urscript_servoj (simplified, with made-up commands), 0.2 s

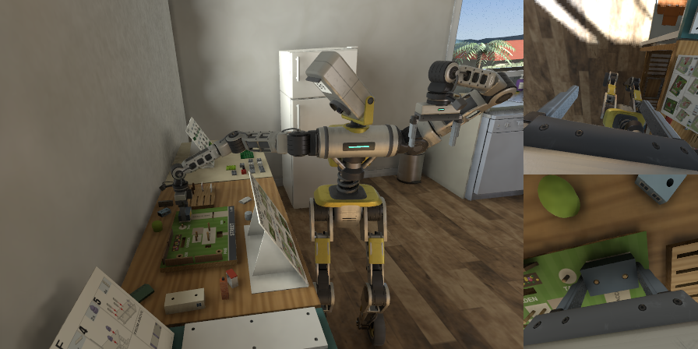R joints 96 118 -119 55 -79 69 15, 24 -747 828, 0 0 -100, -98 -18 0, 79. L joints 155 46 -110 111 141 -102 62, 289 181 1223, 0 0 -100, 0 -100 0, 110. Torso joints 404. Base. Camera 1264 -259 1540, -92 -9 -39, -7 100 -5
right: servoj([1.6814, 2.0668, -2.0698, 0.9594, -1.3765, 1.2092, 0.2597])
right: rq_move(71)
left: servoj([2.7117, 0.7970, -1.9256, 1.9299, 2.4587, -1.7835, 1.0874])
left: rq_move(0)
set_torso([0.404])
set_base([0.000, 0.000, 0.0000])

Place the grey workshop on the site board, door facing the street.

right: servoj([1.6941, 2.0623, -2.0927, 0.9533, -1.3715, 1.1965, 0.2576])
right: rq_move(94)
set_base([0.000, 0.000, -0.0002])
